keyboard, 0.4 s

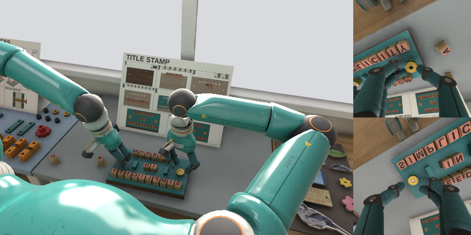R 21 575 481, 1 100 0, -78 1 62, 30, tips 0 -24 146, 12 23 147, -12 23 147. L -176 585 524, 16 97 18, -77 0 64, 18, tips 0 17 145, 12 -18 147, -12 -17 146. Base. Camera 1451, 1 63 78, 100 -1 0

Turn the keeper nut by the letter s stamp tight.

L> d2 f5 w3 k1 x15
